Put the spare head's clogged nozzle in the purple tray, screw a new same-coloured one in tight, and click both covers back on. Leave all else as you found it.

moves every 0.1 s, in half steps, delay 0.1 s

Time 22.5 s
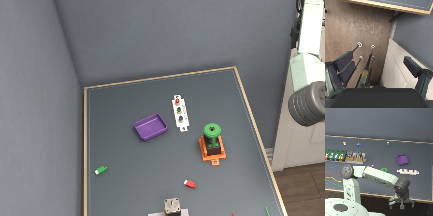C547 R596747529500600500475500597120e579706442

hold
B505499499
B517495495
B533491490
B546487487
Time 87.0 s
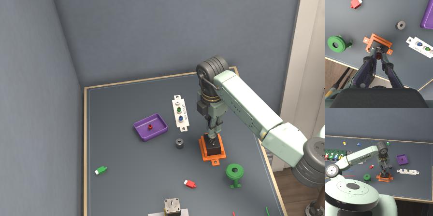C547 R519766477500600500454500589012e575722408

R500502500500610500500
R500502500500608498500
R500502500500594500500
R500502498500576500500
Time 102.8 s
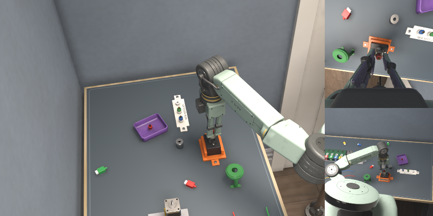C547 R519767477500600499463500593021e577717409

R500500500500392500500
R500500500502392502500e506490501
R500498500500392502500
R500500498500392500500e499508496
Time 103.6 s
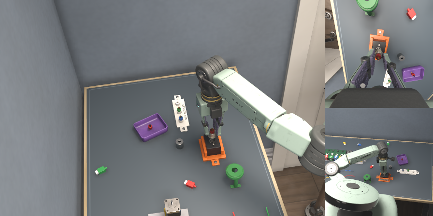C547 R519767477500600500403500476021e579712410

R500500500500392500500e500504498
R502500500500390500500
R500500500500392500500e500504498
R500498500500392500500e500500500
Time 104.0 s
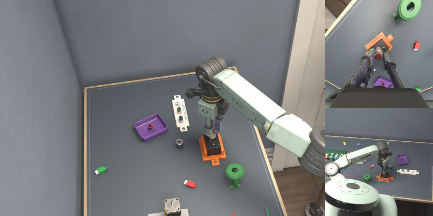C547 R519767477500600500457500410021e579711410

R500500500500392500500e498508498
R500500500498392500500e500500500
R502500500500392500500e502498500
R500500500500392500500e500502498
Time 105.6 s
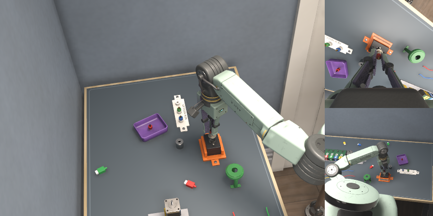C547 R519767477500600500549500413012e576720409

R500498500500610500500
R500498500500608500500e498510498
R500498500500608500500e500500500
R500498500500608500500
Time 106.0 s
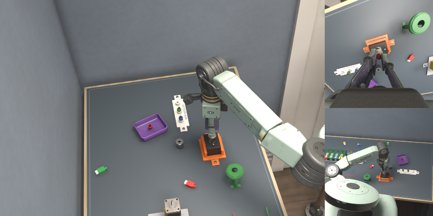C547 R519767477500600500474500404012e575722408

R500498498500610498500e500494502
R500498498500606498500e502490502
R500498498500606500500
R500498498500608500500e502496500
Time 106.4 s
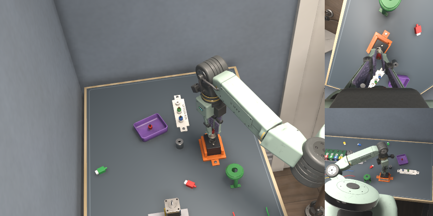C547 R519767477500600500414500449012e576721409

R498498498500610500500e500494502
R498498498500610500500
R498498498498608500500e500494502
R498498498498608500500
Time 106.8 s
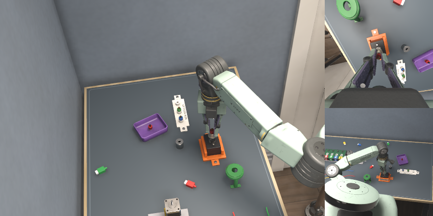C547 R519767477500600500403500524012e575722408

R498498498498610500500e500498500
R498498498500610500500e504492499
R498498498500610500500
R498498498500608500500e498508498
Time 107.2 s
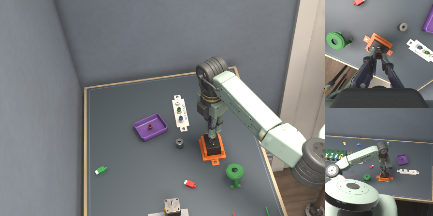C547 R519767477500600500447500585012e576721409

R498498500500606502500e502496500
R498498500500608502500
R498498500500606502500
R498498500500590500500e494518499
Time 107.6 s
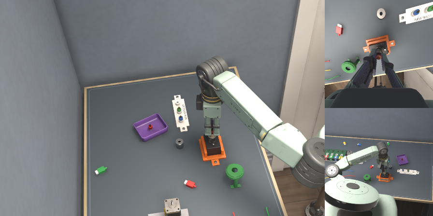C547 R519767477500600500521500598012e575722408

R498498500500572500500
R498498500500540502500
R498498500500516502500
hold
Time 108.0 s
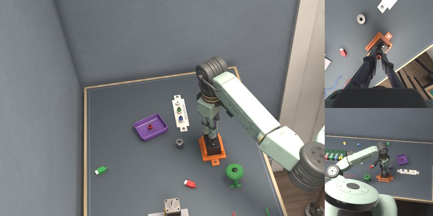C547 R519767477500600500566500575012e574726408

hold
R498498500500496500510
R498498500500492500509
R498498500500470502500
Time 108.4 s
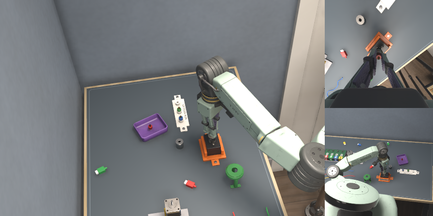C547 R519767477500600500567500574012e574726408

R500500500500446502500
R500500500500420500500
R500500500500402500500
R500500500500394500500
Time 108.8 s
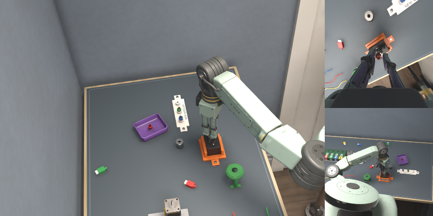C547 R519767477500600500537500593021e575723408

R500500500500392500500
R498500500500390500500
R500500500500390500500
R500500500500392500500
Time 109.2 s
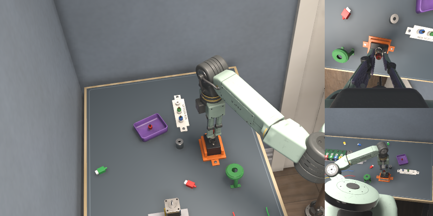C547 R519767477500600500463500593021e577716409

R500500500500394500500e506486501
R498500498500392500500e504490501
R500500500500392502500e502502498
R500500500500390502500e502502498
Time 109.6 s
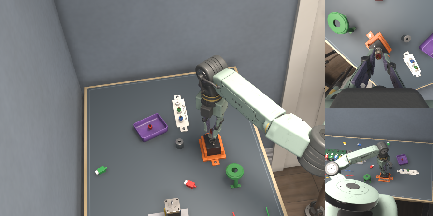C547 R519767477500600500409500541021e579712410

R500500500500388500500e500500500
R500500498500392500500e500504498
R500500500500392500500
R500500500500394500500e500504498
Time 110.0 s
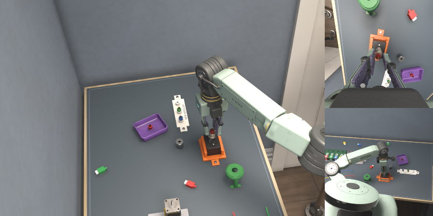C547 R519767477500600499407500464021e579712410

R500498500500390500500e500500500
R502500500500392502500e501506496
R500500498500390502500e504500497
R500500500500390500500e502498500
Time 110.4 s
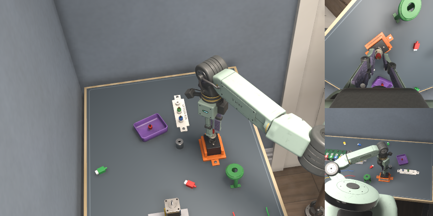C547 R519767477500600500449500414021e579712410

R500500500500390500500e500502500
R502500502500392500500
R502500500500392500500e498506498
R500500500500392500500e500502498
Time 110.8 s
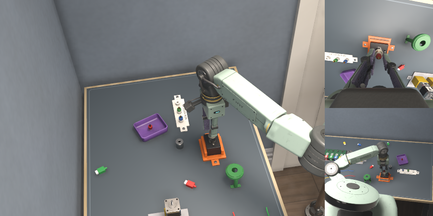C547 R519767477500600500534500406021e579711410

R500502500500390500500e498508498
R500500500500390500500e500500500
R500498502500392500500
R500500500500408500500e507482503
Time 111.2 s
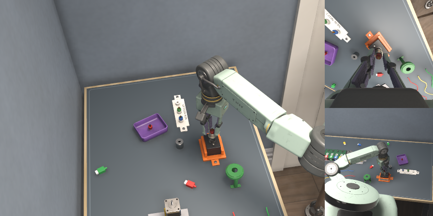C547 R519767477500600500585500447021e579712410

R500500500500428500479e499508496
R500500500500460500500
R500500500500492500500
R500500500500526500500e495516497
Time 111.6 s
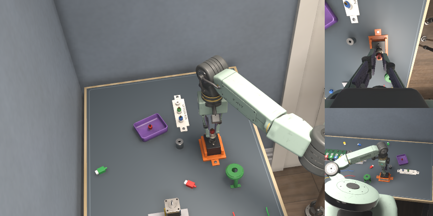C547 R519767477500600500600500506014e579712410

R498500500500552500500
R498500500500580500500
R498500500500598502500
R498500500500606500500
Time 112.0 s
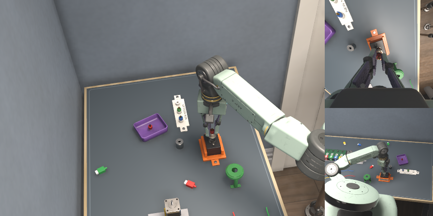C547 R519767477500600500596500473012e578716409

R498500500500612500500
R498500500500608500500e495518497
R498500500500610500500e500506498
R498500500500608500500
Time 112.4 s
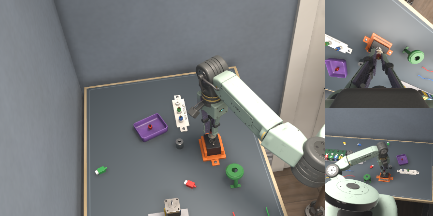C547 R519767477500600499559499419012e576721409

R498500500500610500500e502496500
R498500500500610500500e502496500
R498500500500608500500e500500500
R498500500500610500500e502494500
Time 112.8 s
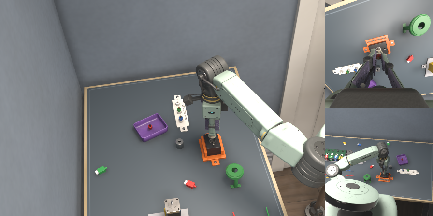C547 R519767477500600500486499401012e576721409

R498500500500608500500
R498500500500610500500e496508501
R498500500500610500500e500496502
R498500500500606500500
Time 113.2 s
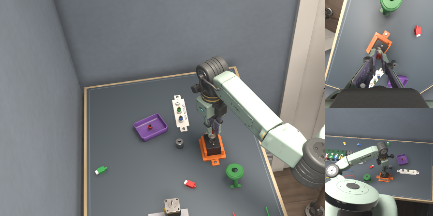C547 R519767477500600500415500447012e575722408

R498500500500608500500e500494502
R498500500500610500500e500494502
R498500500500610500500
R498500500500608500500e498502500
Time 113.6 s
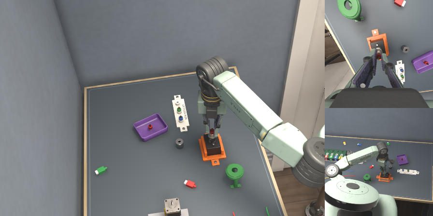C547 R519767477500600500402500521012e576721408

R498500500500608500500e500494502
R498500500498610500500
R498500500498608500500e500494502
R498500500500606500500e502494500
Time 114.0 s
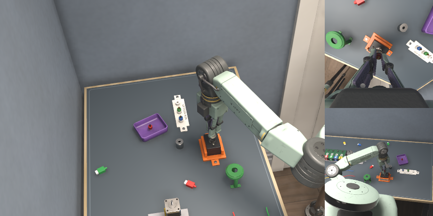C547 R519767477500600500437500578012e575722408

R498500500500600500500
R498500500500566500500
R498500500500528500500
R498500500500506502500
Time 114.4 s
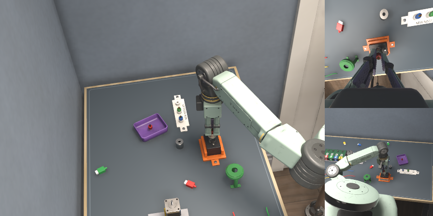C547 R519767477500600500506500600012e575723409

hold
hold
R498500500500526500500e506482501
R498500500500546500500e508476501
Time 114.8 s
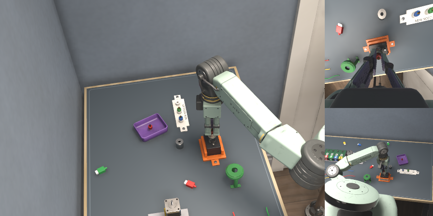C547 R519767477500600500509500600012e575723408

R498500500500538500500
hold
hold
hold
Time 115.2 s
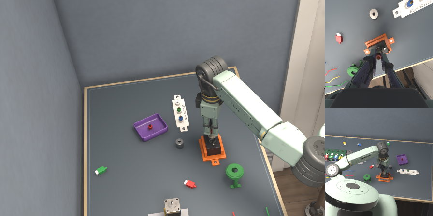C547 R519767477501600500531500595012e576721409

R498500500500500502513
hold
hold
R500500500
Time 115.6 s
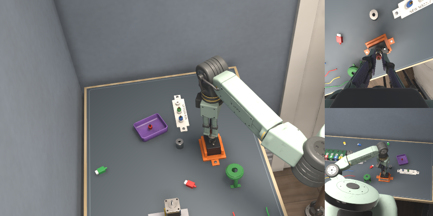C547 R519767477500600500532500595019e576721409

hold
hold
R500490500500500500521
R500472500
R494460501500496500500
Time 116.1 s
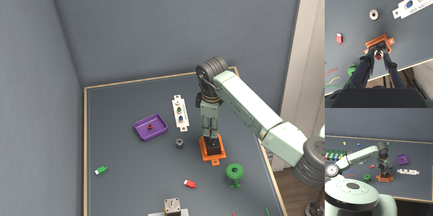C547 R519766477500600500531500595025e576720409

R484458503500488500500
R461470507500476500500
R433486512500462500500
R414508518500450500500
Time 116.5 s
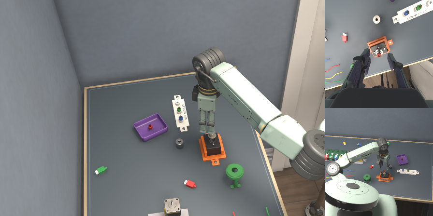C547 R517759477500600500526500597046e574716411

R408528519500442500500
R419546515498444500500
R439562511498450502500
R461568507500458502500
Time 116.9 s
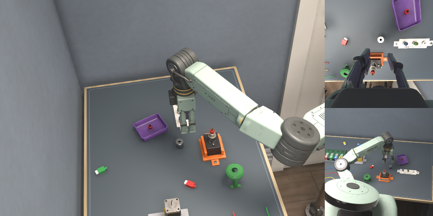C547 R498763481501600500486500599046e563716421

R480564504500470502500
R492550499500482502500
R498532500500492502500
R502520500
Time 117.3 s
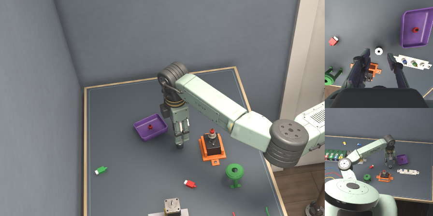C547 R492776482500600500464500593046e560721423

hold
hold
hold
hold
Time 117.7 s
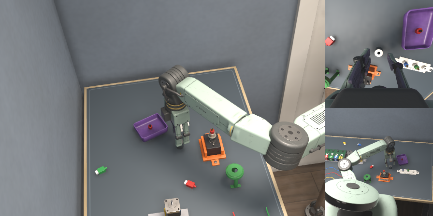C547 R492778482500600500462500593046e560722422

hold
R500514500
R500532500
R500542500
R500542500
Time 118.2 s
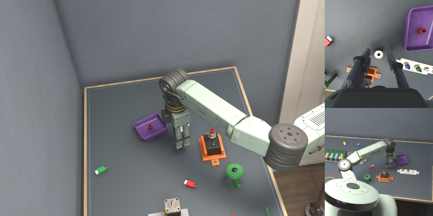C547 R492782482500600500462500593046e560723422

R500534500
R500522500
R500512500
hold
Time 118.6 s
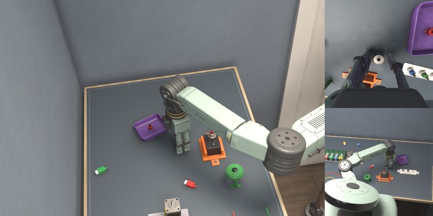C547 R492788482500600500463500593046e560726422

hold
R500500500500500500460
R500500500500500500460
R500500500500500500460
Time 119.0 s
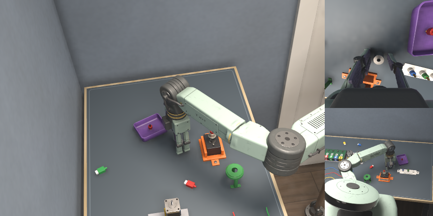C547 R492789482500600500463500593043e560727422

R500500500500500500460
hold
hold
hold
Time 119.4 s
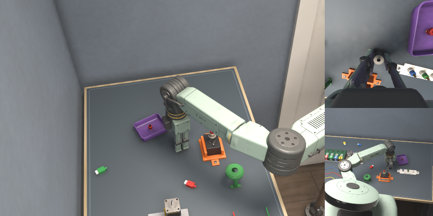C547 R492789482500600500463500593025e560727422

hold
hold
hold
R500484500
R500464500
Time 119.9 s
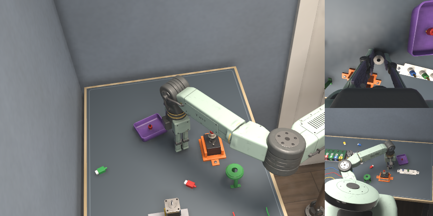C547 R492789482500600500463500593024e560727422

R500434500
R502414500
R506396499
R518396497
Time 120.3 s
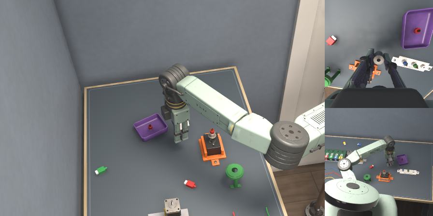C547 R492777482499600500462500593024e560721422

R543410490
R567428486e548456473
R584458483e558468459
R591484484
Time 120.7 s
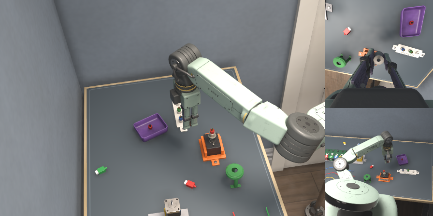C547 R502757480499600500463500593024e567711420

R583504485
R565512488
R537518491
R516520497
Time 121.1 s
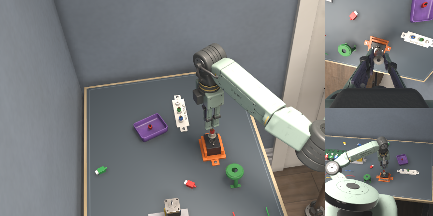C547 R518757477499600500463500593024e578709412

R504514499
R500506500
hold
hold
R500508500
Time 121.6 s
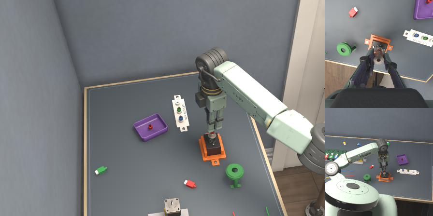C547 R519759477500600500463500593024e579711410

R500518502
R500528502
R500530500
R502526500
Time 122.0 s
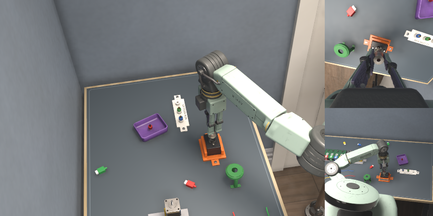C547 R519763477500600500462500593024e578712410

R500518500
R500514500
R500512500
R500514500
